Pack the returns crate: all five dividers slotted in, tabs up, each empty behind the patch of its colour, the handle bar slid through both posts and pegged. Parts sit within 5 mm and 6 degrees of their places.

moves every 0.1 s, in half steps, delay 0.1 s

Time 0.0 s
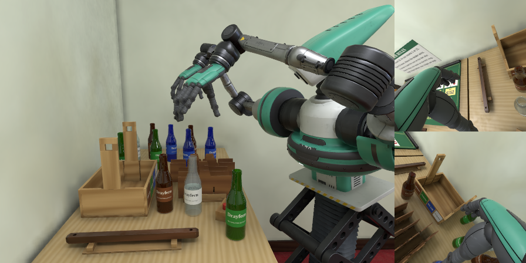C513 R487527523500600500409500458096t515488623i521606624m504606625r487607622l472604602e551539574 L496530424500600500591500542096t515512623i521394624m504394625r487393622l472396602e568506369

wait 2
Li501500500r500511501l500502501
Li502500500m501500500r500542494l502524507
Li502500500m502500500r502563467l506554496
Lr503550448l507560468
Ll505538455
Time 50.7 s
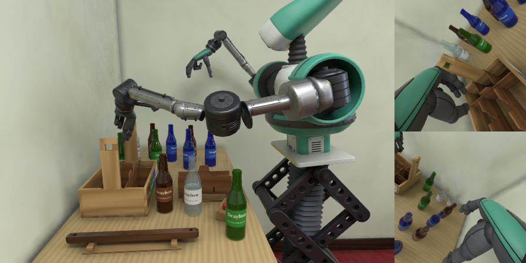C513 R501507588500600498400500492088t515494624i523595626m506600625r490540566l479539560e587516610 L431562485472596505502506400018t515469624i524437626m506436626r490460566l479461559e513530417

R547582494486476503500t500512500i501489500m500488500 L600522501499502468500
R540588491486474503500t500512500i500489500m500488500 L604522503498502465500
R523594490487474501500t500513500i500489500m500488500e554566476 L604524503497500463500
R505596487487474501500t500511500i500495500m500489500 L603524500498500461500
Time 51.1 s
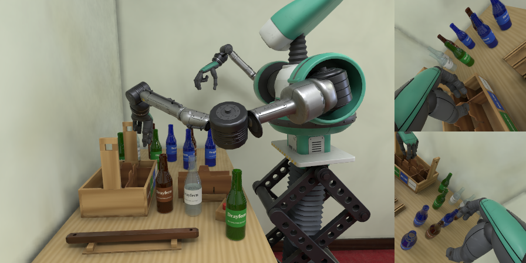C513 R510522587499599490403497477061t515508624i524583626m506586625r490540566l479539560e598528607 L450566486492600505503505400018t515469624i524437626m506436626r490460566l479461559e516536411

R484596485487474501500t500503500i500496500m500495500 L603528500498502461500e519528471
R464592487485476499500t500502500m500497500 L601530500500502461500e521528474
R446582490485474499500t500502500i500497500 L601534500500502461500e523534474
R432570494485474499500t500509499i499495499m500495499r500501498l500500498 L601536500499500463500e526536476
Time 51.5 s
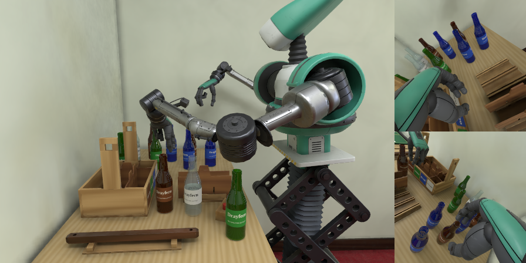C513 R506545583502598478410492458044t515517624i524575626m506576625r490540566l479539560e600534605 L476572486523597503503503400018t515469624i524437626m506436626r490460566l479461559e522544403

R422560496487476500500t500501500i500500499m500499500r500501500l501500500 L598538501498500465500
R423550499489478500500i500502500 L592532500499502468500
R440536501492484499500r500500501l500500501 L573528500498502476500
R461520500496490500500 L547518501499500485500
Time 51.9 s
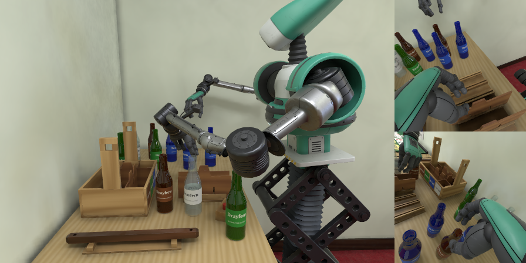C513 R491558582508595470418489443040t515519624i524575625m506575625r490541566l479539560e586525610 L497580486545589502503501400018t515469624i524437626m506436626r490460566l479461559e528552398

R481508499 L523508500499500491500
R496502500
R500498500500500500500
hold
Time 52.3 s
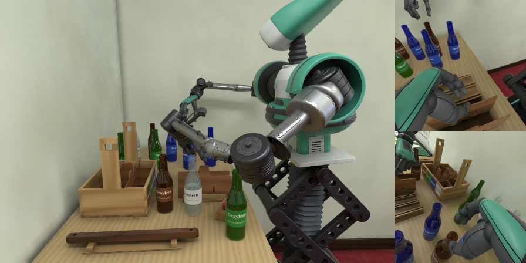C513 R487560582509595469420488441042t515518624i524575625m506575625r490541566l478539560e583523610 L502581486550587502503500400018t515469624i524437626m506436626r490460566l479461559e529553398

hold
hold
L500500500
hold
R501498498
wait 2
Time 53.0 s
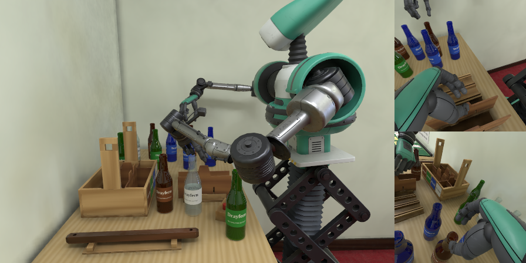C513 R487559582509594469420488441042t515518624i524575625m506575625r490541566l478539560e583523610 L502581486550587502503500400018t515469624i524437626m506436626r490460566l479461559e529553398

hold
L498510499
L498524499
L498540499498498499500
L498548499t500498500i499504499m500503499
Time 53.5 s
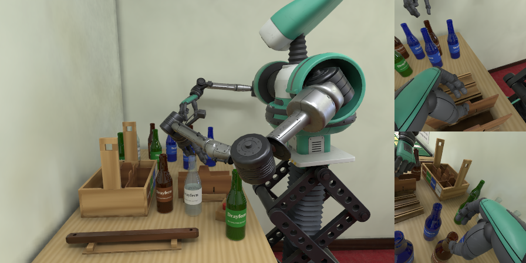C513 R487559582509594469420488441042t515518624i524575625m506575625r490541566l478539560e583523610 L501585486550587502503500400018t515469624i524437626m506436626r490460566l479461559e530554399

L500542500t500496500i499507499m500506499
L500530500t500496500i500506500m500505500
L500514500t500496500i500504500m500504500
Lt500496500i500505500m500504500
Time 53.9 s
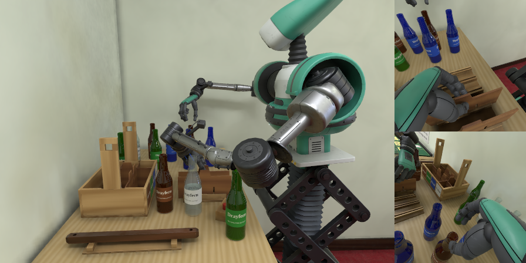C513 R487559582509594469420488441042t515518624i524575625m506575625r490541566l478539560e583523610 L501593486550587501504499400008t515466624i524443625m506441625r490460566l479461559e531556399

Lt500496500i500505500m500505500
Lt500496500i500505500m500505500
Lt500501500i500501500m500505500
Lt500494498i499503498m500501499
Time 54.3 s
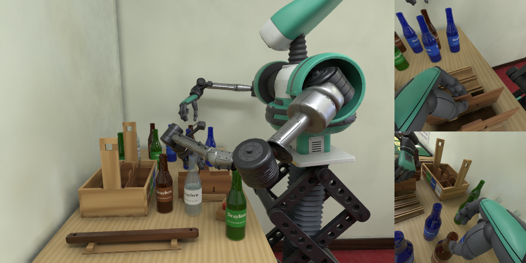C513 R487559582509594469420488441042t515518624i524575625m506575625r490541566l478539560e583523610 L501593486550587501504499400002t515463625i524447626m506446626r490460566l479461559e531556399

Lt501487495i498506497m500503497r500500497l500499498
Lt502482493i498507497m499504496l501500497
Lt502484494m499505497r500500497l501500497
L500494500i498508497r500500497l501499497
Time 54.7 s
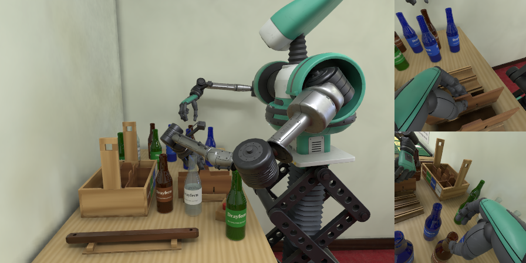C513 R487559582509594469420488441042t515518624i524575625m506575625r490541566l478539560e583523610 L501593486550587501504499400000t515461624i524447625m506447624r490460563l479461557e531556399

L500478500t502486495r500500497l501499497
L500464500r500500497
L501458498r500499497l500500498
L501460498
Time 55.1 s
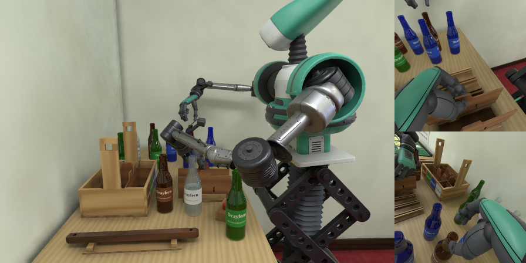C513 R487559582509594469420488441042t515518624i524575625m506575625r490541566l478539560e583523610 L501588486550587502504499400000t515461624i524448625m506447624r490460560l479460554e530555399

L500474500
Lr500499498l500499499
hold
hold
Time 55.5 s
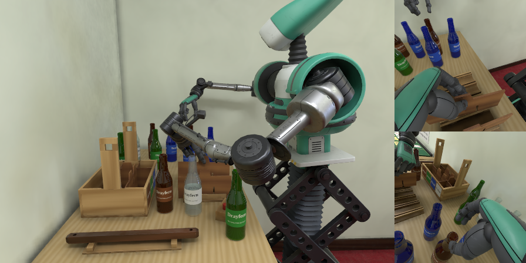C513 R487559582509594469420488441042t515518624i524575625m506575625r490541566l478539560e583523610 L501584486550587501504499400000t515461624i524448625m506446624r490459558l479460552e529554399

Lr499499499l500499499e493482491
Le484462481
Le481452478
Le481452482
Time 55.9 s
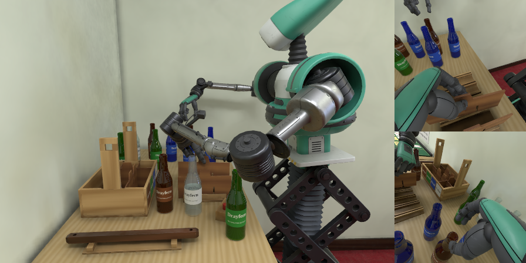C513 R487559582509594469420488441042t515518624i524575625m506575625r490541566l478539560e583523610 L501584486550587501504499400000t515461624i524448625m506446624r490458556l478458551e528550397

Le482450485
Le483448487
Le488458493
hold
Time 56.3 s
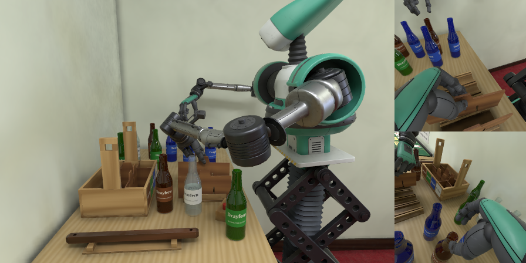C513 R487559582509594469420488441042t515518624i524575625m506575625r490541566l478539560e583524610 L501584486550587501504499400000t515461624i524448625m506446624r490458556l478458551e523537393

hold
hold
hold
Re501512498
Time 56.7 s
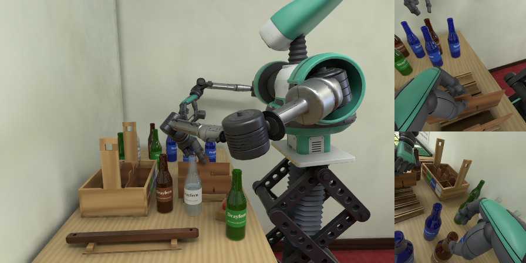C513 R487559582509594469420488441042t515518624i524575625m506575625r490541566l478539560e583523610 L501584486550587502504499400000t515461624i524448625m506446624r490458556l478458551e523537393

Re495528496
Re498532495
Re496532494
Re495536492
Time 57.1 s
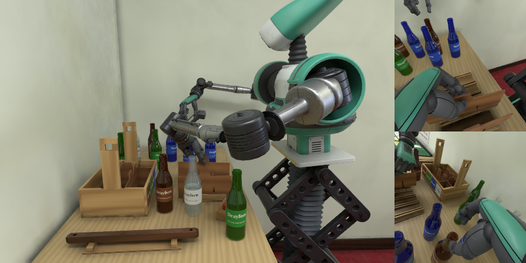C513 R487559582509595469420488441042t515518624i524575625m506575625r490541566l478539560e583530609 L501584486550587502504499400000t515461624i524448625m506446624r490458556l478458551e523537393

Re489542489
Re488548487
Re485552484
Re482554478 L500498500
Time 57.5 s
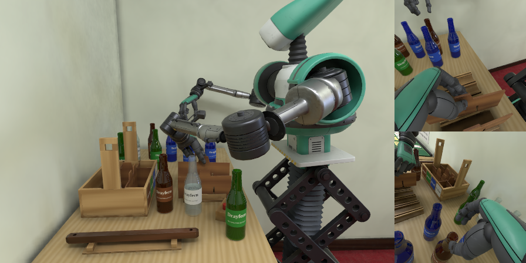C513 R487559582509595469420488441042t515518624i524575625m506575625r490541566l478539560e580540606 L501584486550587501504499400000t515461624i524448625m506446624r490458556l478458551e523537393

Re478554474
R501500498e475556471
Re474548473
hold
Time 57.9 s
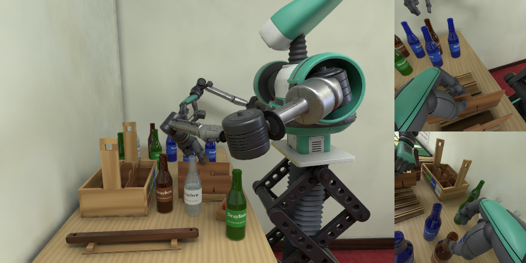C513 R487559582509595469420488441042t515518624i524575625m506575625r490541566l478539560e576549602 L501584486550587502504499400000t515461624i524448625m506446624r490458556l478458551e523536393

hold
hold
L500486500500496500500
L495472496500490500500
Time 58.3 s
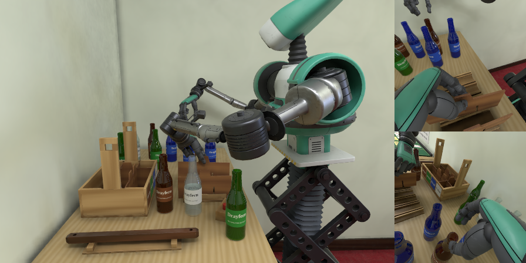C513 R487559582509595469420488441042t515518624i524575625m506575625r490541566l478539560e575552600 L501584486550587502504499400000t515461624i524448625m506446624r490458556l478458551e523537393

L482454491500480500500
L470440489500472500500
L459434484500466500500e507464471
L453432482500466500500e505460474
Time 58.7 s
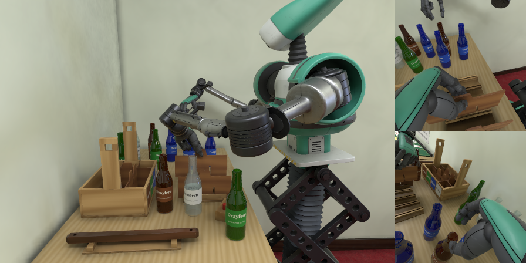C513 R487559582509595469420488441042t515518624i524575625m506575625r490541566l478539560e575552600 L497575485549587508518499402000t515461624i524448625m506446624r490458556l478458551e524533389

L448432478500466500500
L445432477500466500500
L442436474500464500500
L442434474500464500500
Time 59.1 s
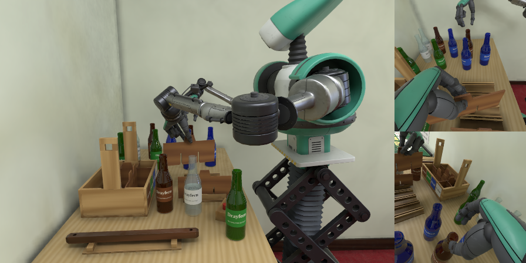C513 R487559582509595469420488441042t515518624i524575625m506575625r490541566l478539560e575552600 L485559480544587522545499411000t515461624i524448625m506446624r490458556l478458551e526524383

L444434466500466500500t501486495i498509496m500505498r500499499
L446434461500466500500
L448436457500464500500e514464480
L450440456500466500500
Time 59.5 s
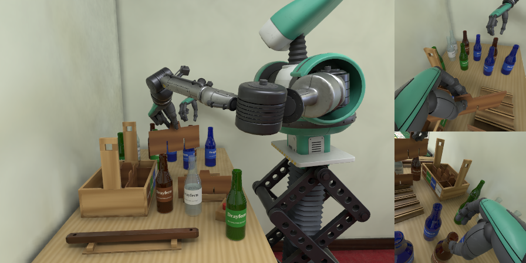C513 R487559582509595469420488441042t515518624i524575625m506575625r490541566l478539560e575552600 L474546474538587532565500424000t514461624i524449625m506446625r490457556l478458551e528519380

L452442456500466500500
L454444457500466500500
L456446458500466500500
L458450463498468499500
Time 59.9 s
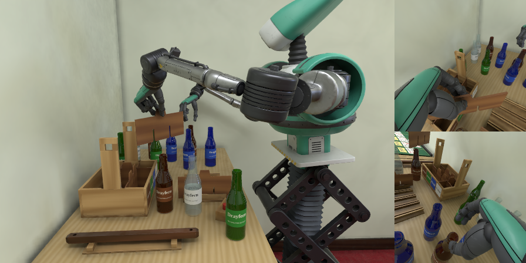C513 R487559582509595469420488441042t515518624i524575625m506575625r490541566l478539560e575552600 L461532464528587542584500446000t514461624i524449625m506446625r490457556l478458551e531511377

L469462473498476499500
L481476482499486502500
L491490490499494502500
L497496497500498500500t503486495i498507497m499507497
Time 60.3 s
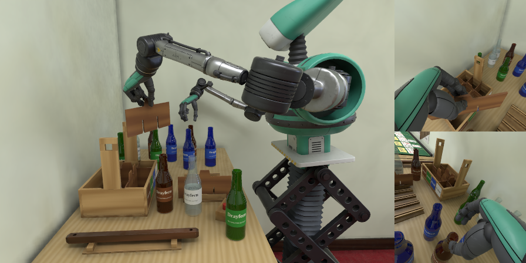C513 R487559582509595469420488441042t515518624i524575625m506575625r490541566l478539560e575552600 L455525459521587545591499459000t514461624i524449625m506446625r490457556l478458551e531509376

hold
hold
hold
hold
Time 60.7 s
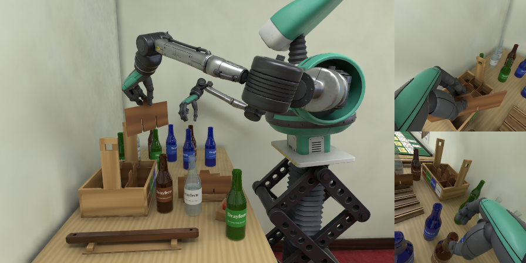C513 R487559582509595469420488441042t515518624i524575625m506575625r490541566l478539560e575552600 L455525458521587545591499460000t515461624i524448625m505446625r490457556l478458551e531508376

L501500503
hold
L502500501
hold
hold
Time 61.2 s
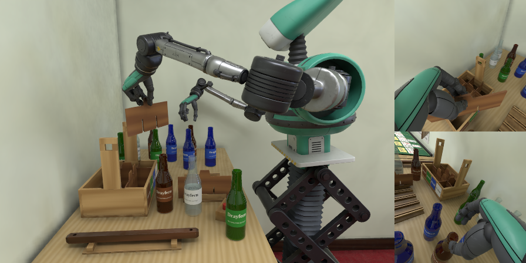C513 R487559582509595469420488441042t515518624i524575625m506575625r490541566l478539560e575552600 L455525459521587545591499460000t515461624i524448625m505446625r490457556l478458551e531508376

hold
B500492501
B500479501
B500467502
L500498517 B500463502
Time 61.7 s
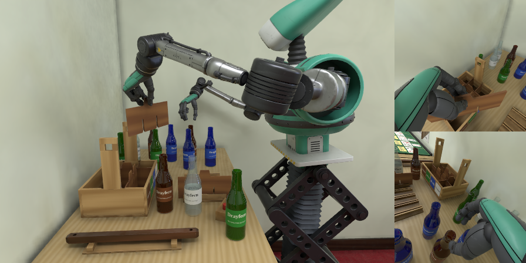C513 R487559585509595470420489441042t515518624i524575625m506575625r490541566l478539560e574552604 L455525462520586546592500460000t515461624i524448625m505446625r490457556l478458551e531508380

B500465502
B500476501
B500490501
hold
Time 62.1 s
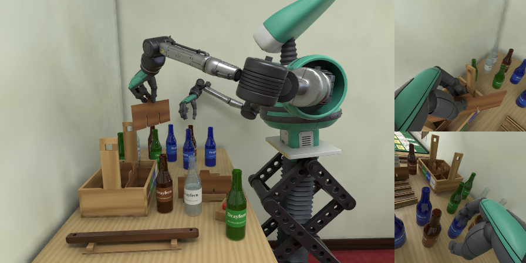C513 R486560601509594468421488440042t515518624i524575625m506575625r490541566l478539560e573552618 L455525478520587545592499460000t515461624i524448625m505446625r490457556l478458551e531508395

hold
R501498496500500500500
hold
hold
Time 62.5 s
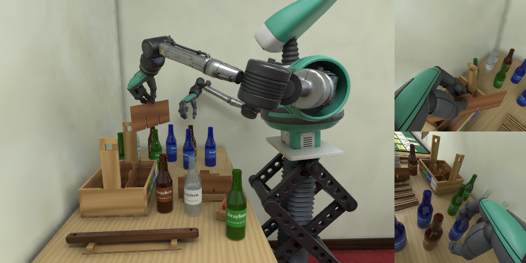C513 R486559599509595469421488440042t515518624i524575625m506575625r490541566l478539560e573552618 L455525475520587545592499460000t515461624i524448625m505446625r490457556l478458551e532508394

R499500502
hold
hold
hold
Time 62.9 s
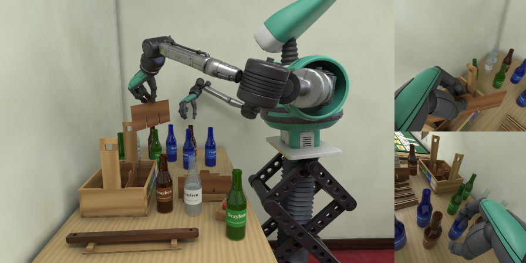C513 R486559599509594469421488440042t515518624i524575625m506575625r490541566l478539560e573552618 L455525475520587545592499460000t515461624i524448625m505446625r490457556l478458551e531508394

hold
Le494520504
Le488538510
Lt503486495i497508497m500507496e489544511
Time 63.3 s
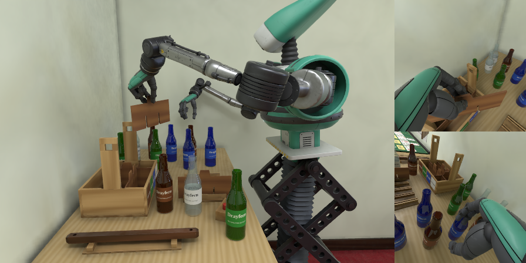C513 R486559599509594469421488440042t515518624i524575625m506575625r490541566l478539560e573552618 L455525476520587545592499460000t515461624i524448625m505446625r490457556l478458551e530513395

Le489542513
Le487544517
Le488544519
Le490540522
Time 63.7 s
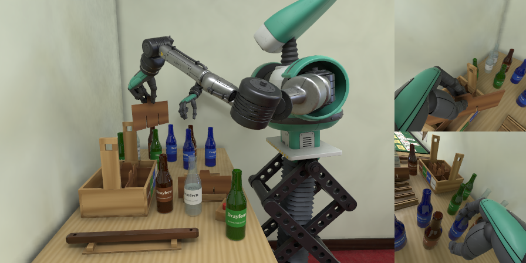C513 R486559599509594469421488440042t515518624i524575625m506575625r490541566l478539560e573552618 L455525476520587545592499460000t515461624i523448625m506447624r490457556l478458551e528520397

hold
hold
hold
L501500498500494500500
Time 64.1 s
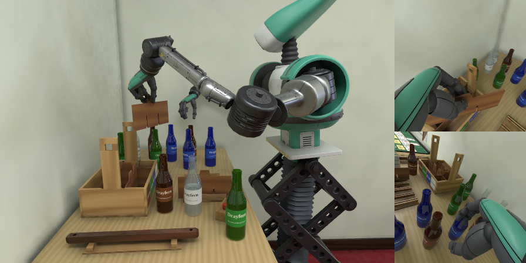C513 R486559599509594469421488440042t515518624i524575625m506575625r490541566l478539560e573552618 L455525476520587545592499460000t515462624i523448625m506447624r490457556l478458551e527525400

L499500497500488500500
L496504499500478500500
L494508498502468501500
L491512495502464501500
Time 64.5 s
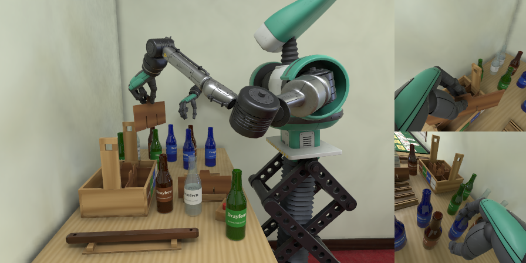C513 R486559599509594469421488440042t515518624i524575625m506575625r490541566l478539560e573552618 L454526475515587548596499472000t515461624i523448625m506447624r490457556l478458551e528525399

L488514493499464502500
L485516494499462502500
L484516496502462501500
L483516494502462501500
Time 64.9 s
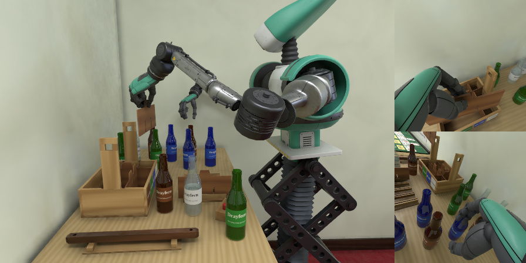C513 R486559599509594469421488440042t515518624i524575625m506575625r490541566l478539560e573552618 L450530474498586551600501503000t515461624i523448625m506447624r490457556l478458551e531526396

L483518494500462500500
L483518494500462500500
L484518496499462502500
L484518496499462502500
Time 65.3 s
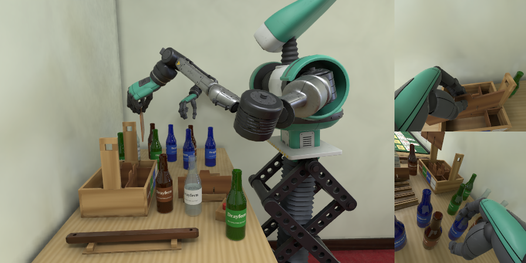C513 R486559599509594469421488440042t515518624i524575625m506575625r490541566l478539560e573552618 L446533473485586549596501528000t515461624i523448625m506447624r490457556l478458551e530526397

L484520496500462500500
L485520494500462500500
L487520495499462502500
L487520495499462502500
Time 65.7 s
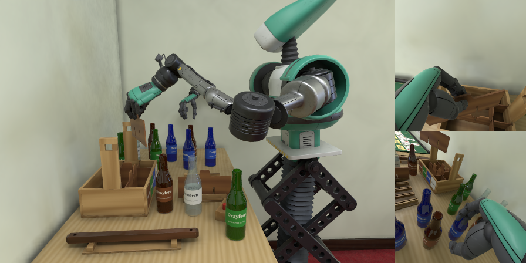C513 R486559599509594469421488440042t515518624i524575625m506575625r490541566l478539560e573552618 L442538471470586541582502557000t515461624i523448625m506447624r490457556l478458551e526528402

L487520495500464500500
L485522494500464500500
L485524494499462502500
L483526494499462502500t501486495m500505497e478500535
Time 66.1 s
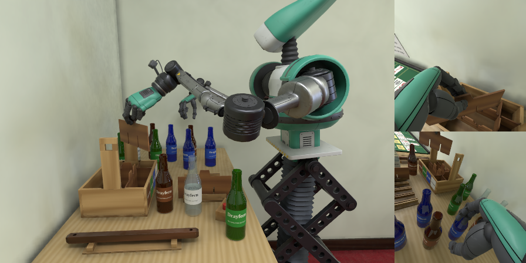C513 R486559599509594469421488440042t515518624i524575625m506575625r490541566l478539560e573552618 L439542470460586533566502575000t515461624i523448625m506447624r490457556l478458551e524529407

L482526491498462499500
L480526490498462499500
L480528490499462502500
L481532488499462502500
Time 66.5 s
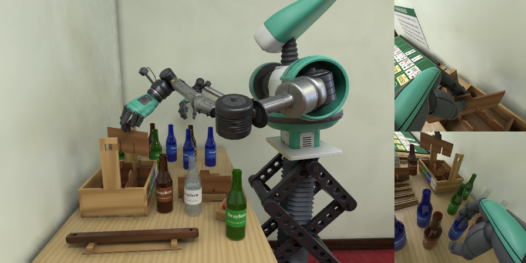C513 R486559599509594469421488440042t515518624i524575625m506575625r490541566l478539560e573552618 L434549467451585518539503592000t514461624i523448625m506446624r490457556l478458551e518530417

L482534487499462502500
L479534488499462502500
L481536488498462499500
L482538491498464499500
